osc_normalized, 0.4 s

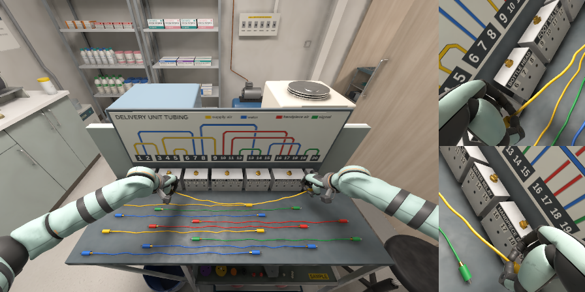R 470 -345 95, 0 -1 -100, 95 31 0, 0, tips 15 31 90, 16 45 91, 5 38 53. L 468 180 95, 0 0 -100, -95 31 1, 0, tips 15 -31 90, 16 -44 92, 6 -38 53. Base. Head 0 38. Camera 94 -3 642, 77 0 -64, 0 -100 0

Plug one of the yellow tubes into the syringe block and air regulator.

[-0.003, 0.000, 0.002, 0.004, 0.000, 0.000, 1.00, 0.000, 0.000, 0.000, 0.000, 0.000, 0.000, 0.000, 0.000, 0.000, -0.001, 0.003, 0.000, 0.004, 0.000, 0.000, 1.00, 0.000, 0.000, 0.000, 0.000, 0.000, 0.000, 0.000, 0.000, 0.000, -0.007, 0.394, 0.000, 0.000, 0.000]
